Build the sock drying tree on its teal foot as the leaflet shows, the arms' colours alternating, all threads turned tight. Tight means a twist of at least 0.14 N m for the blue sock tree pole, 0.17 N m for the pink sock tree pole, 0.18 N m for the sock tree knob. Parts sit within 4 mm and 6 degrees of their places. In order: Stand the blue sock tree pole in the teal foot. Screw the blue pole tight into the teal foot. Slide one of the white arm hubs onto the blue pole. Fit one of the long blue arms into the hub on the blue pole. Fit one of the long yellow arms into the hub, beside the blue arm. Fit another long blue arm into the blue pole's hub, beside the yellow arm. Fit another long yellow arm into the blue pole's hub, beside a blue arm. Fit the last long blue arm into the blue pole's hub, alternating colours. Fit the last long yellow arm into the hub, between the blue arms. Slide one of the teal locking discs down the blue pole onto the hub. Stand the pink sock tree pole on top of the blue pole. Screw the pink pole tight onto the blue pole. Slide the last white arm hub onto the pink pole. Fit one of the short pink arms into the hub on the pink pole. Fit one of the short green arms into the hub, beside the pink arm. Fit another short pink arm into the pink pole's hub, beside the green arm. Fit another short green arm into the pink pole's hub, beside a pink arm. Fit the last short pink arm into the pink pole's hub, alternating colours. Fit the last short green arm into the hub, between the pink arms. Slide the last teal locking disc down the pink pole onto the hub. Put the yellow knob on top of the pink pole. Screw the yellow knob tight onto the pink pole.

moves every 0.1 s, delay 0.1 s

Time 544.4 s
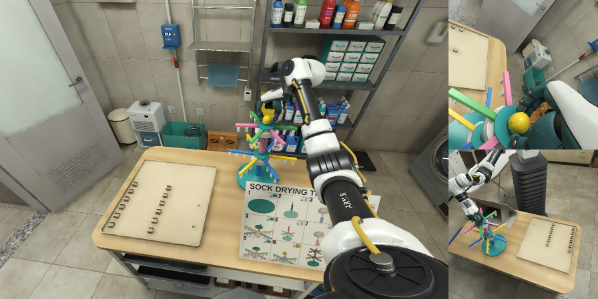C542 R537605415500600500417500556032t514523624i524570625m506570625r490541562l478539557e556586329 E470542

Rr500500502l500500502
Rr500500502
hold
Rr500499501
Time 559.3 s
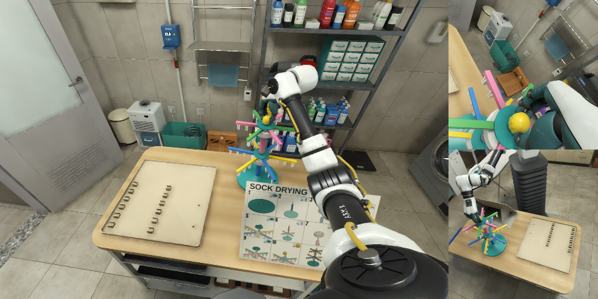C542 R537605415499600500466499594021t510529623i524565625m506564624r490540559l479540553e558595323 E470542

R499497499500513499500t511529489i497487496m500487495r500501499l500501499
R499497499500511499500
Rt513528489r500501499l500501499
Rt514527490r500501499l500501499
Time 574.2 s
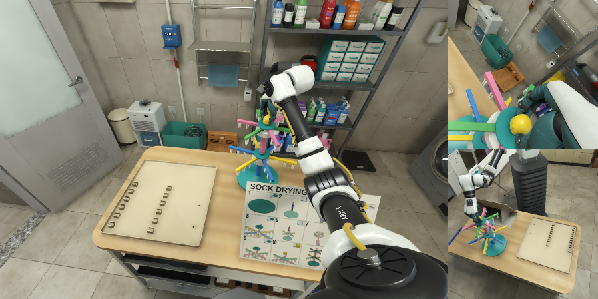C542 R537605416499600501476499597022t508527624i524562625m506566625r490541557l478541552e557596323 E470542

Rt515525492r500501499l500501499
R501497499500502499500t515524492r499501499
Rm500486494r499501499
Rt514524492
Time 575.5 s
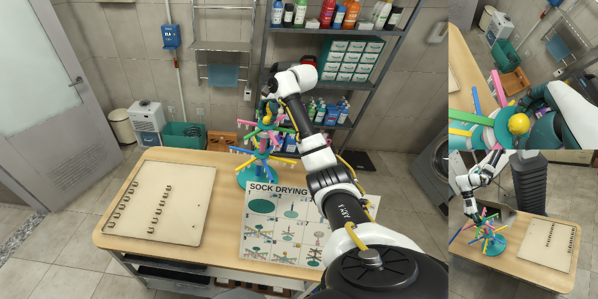C542 R537605416500600500456500590031t511523624i526567625m506570625r490542556l478542551e558593324 E470542

R499497498500487501500t503500500r500499506l501498505
Rt503501500i499501500r500499506l500499504
Ri499501500l501498504
Rr500500502l501498503
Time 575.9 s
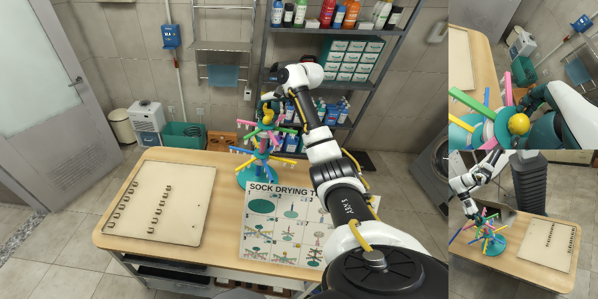C542 R537605415500600500437500577033t513522624i525569625m506571625r490541561l478540555e559590326 E470542

Rt501501500r500500502l501499503
Rt501502500i500499500m500497500r500500503l500500503
Rt501510500i500491500m500495500
R499498499t500505500i500494500m500495500
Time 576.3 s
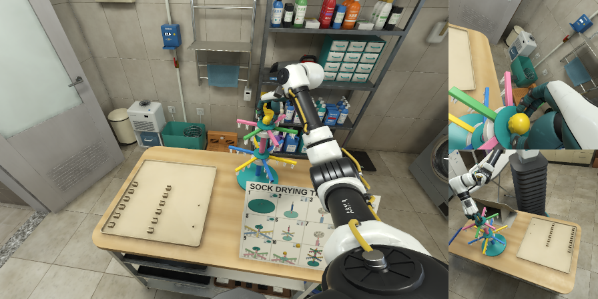C542 R537605415500600500437500577030t515524624i524569625m506569625r490541565l478539559e559590326 E470542

Rt500499500i500496500m500495500
R499498499500501500500t500503499i499498499
Rt502517496i499493498m500495497r500500499l501501499
R500498498500502500500t503529491i498488496m500490495r500500497l501500497
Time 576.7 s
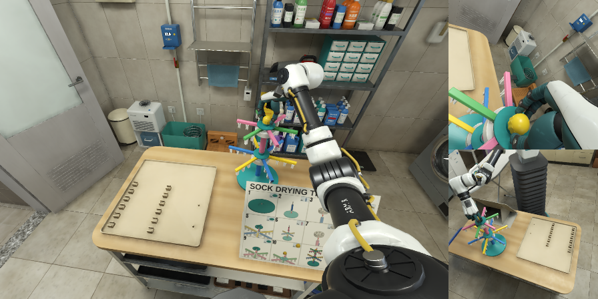C542 R537605416500600500438500578025t515525624i524565625m506565625r490541565l479539559e559590326 E470542

R500498498501504500500t504535487i498484495m500486494l501500497
R499498498501508500500r500500497l501500497
R499497499500512500500i497484495m499486494r500500497l501501497
R499498499500516500500t506531488i497485495
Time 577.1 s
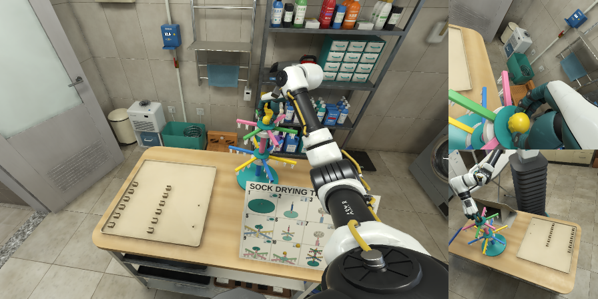C542 R537605416500600500443499582022t513527624i525564625m507565625r490541562l479539556e559591325 E470542

R499498499500519500500t507529489i497486495m499487494r500500497l500500498
R499498499500520499500t508528490i497488496m500488495l500500498
R500498499500518499500t509527491r500501497
R501498500500516499500t510526492i498490497l500501498
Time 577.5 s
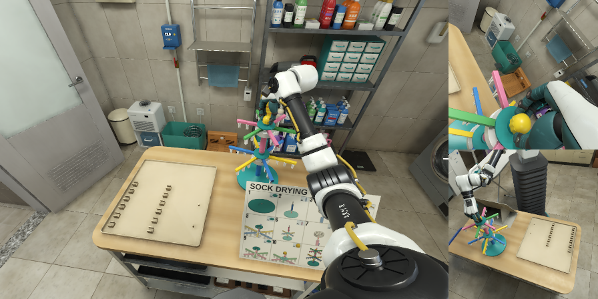C542 R537605416500600500464500593022t510527624i524563625m507566625r490540559l479540553e558594324 E470542

R501498500500514500500t512525492
R501497499500514500500t513525492i498492497r500501499l500501499
R501497499500510500500t514524492l500501499
R502497499500506499500i497493498m498487495r499501499
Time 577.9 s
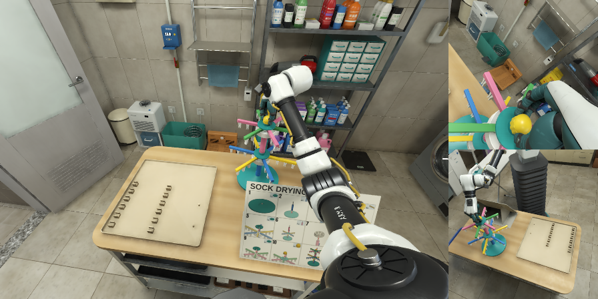C542 R537605416499600500481500598022t509527624i525561624m507566625r490542557l478541551e556596323 E470542

R502497499t514524492r499501499
Rt514525492i498493498
hold
Rt509516496i499495499m499491497
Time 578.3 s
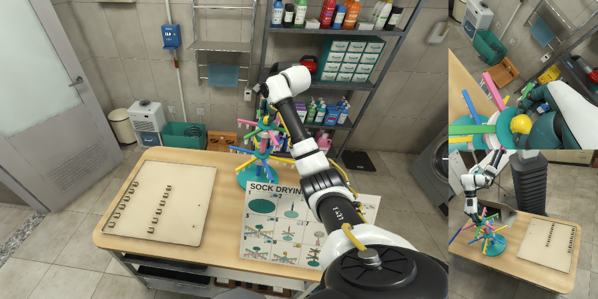C542 R537605416500600500483500598022t512527624i524562625m507566625r490543556l478542551e555597323 E470542

Rt502504499i499499499m500498499
Rt498499500i500502500m500501500
Rt498497500i500504500m500503500
Rt498494499i500507500m500506500r500499501l500500501
Rt501487499i500516500m500513500r500498504l500499503
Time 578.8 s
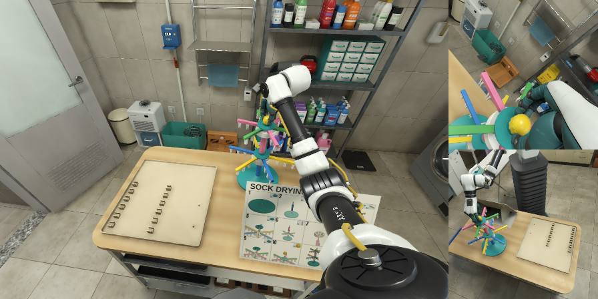C542 R537605416500600500484500599029t512524625i524566625m507569625r490543556l478542551e555597323 E470542

Rt502490500i499516500m500510500l501497504
Rt503495500i499508500r500499507l501498505
Rm500500499
Rt501501500r500500504
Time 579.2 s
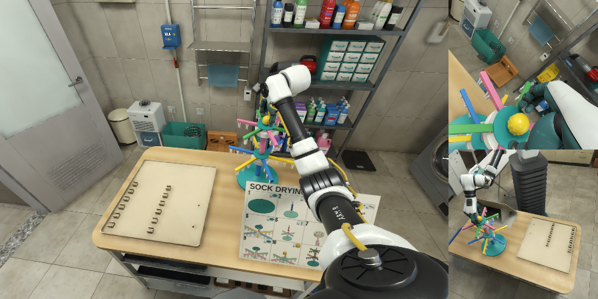C542 R537605416500600500484500599052t514514624i524581625m507580625r490540562l479539556e554597324 E470542

R500496499r500500502l500500502
R500490499r500500502
R499478498l500500502
R497462497
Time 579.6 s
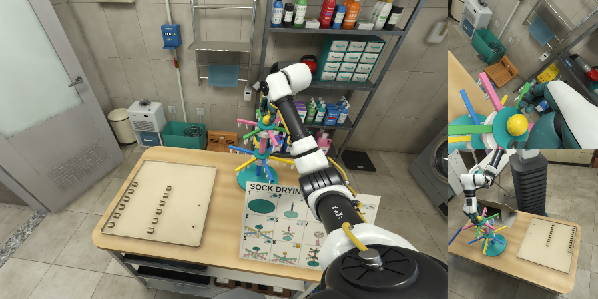C542 R537602416500600500484500599050t515514624i523580625m507579625r490540566l478539559e553595325 E470542

R491453493500497500500l501500501
R475460484500491500500
R459474474500485500500
R449487468500482500500
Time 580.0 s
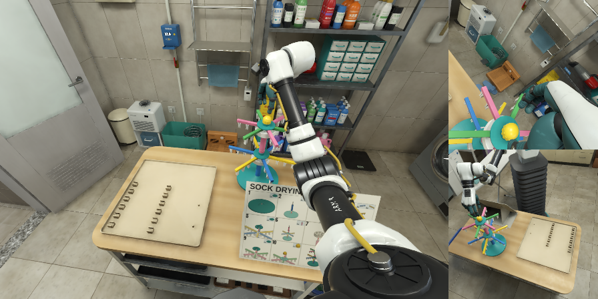C542 R529588411500600500474500597050t515514624i523580625m507579625r490540566l479539559e548592328 E470542

R449493467500482500500
R454496470500483500500
R463497476500486500500
R478497485
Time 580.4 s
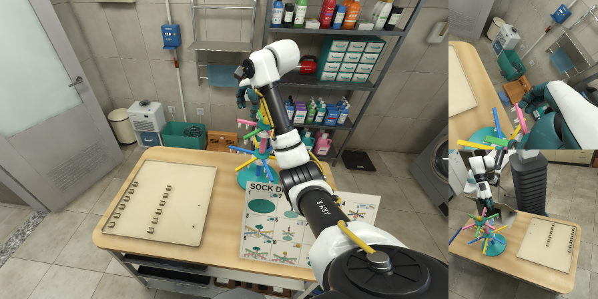C542 R512586400500600501453499588050t515514624i523580625m507579625r490540566l479539559e540596328 E470542

R491498494499497500500
R499498498
hold
hold
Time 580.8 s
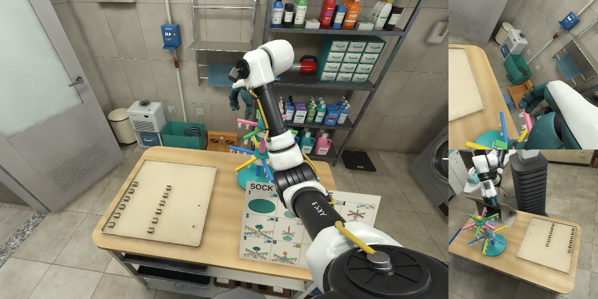C542 R510586399500600500451500587050t515514624i523580625m507579625r490540566l479539559e538596328 E470542

hold
hold
hold
hold
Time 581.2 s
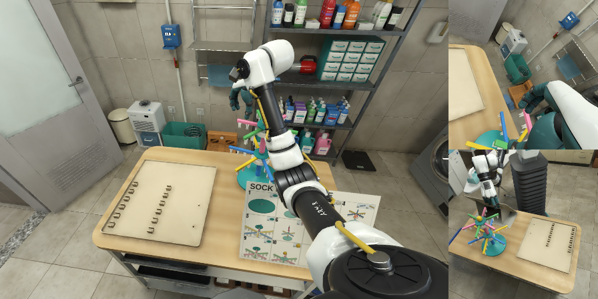C542 R510586399500600500451500587050t515514624i523580625m507579625r490540566l479539559e538596328 E470542

hold
hold
hold
hold
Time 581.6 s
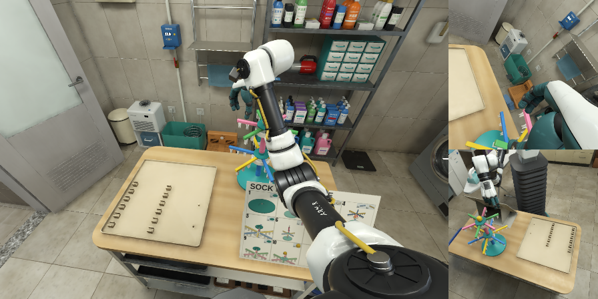C542 R510586399500600500451500587050t515514624i523580625m507579625r490540566l479539559e538596328 E470542

done
